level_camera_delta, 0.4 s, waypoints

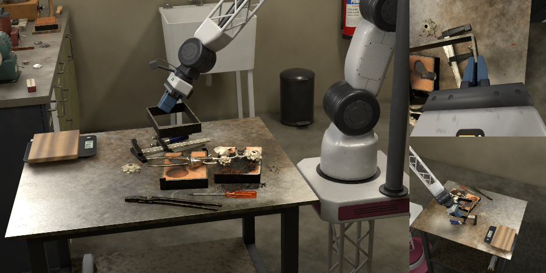R -155 631 1847, -58 80 -17, -28 -1 96, 5. Camera 752, -2 37 93, 100 5 0

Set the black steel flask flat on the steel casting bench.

R391498401498491500495
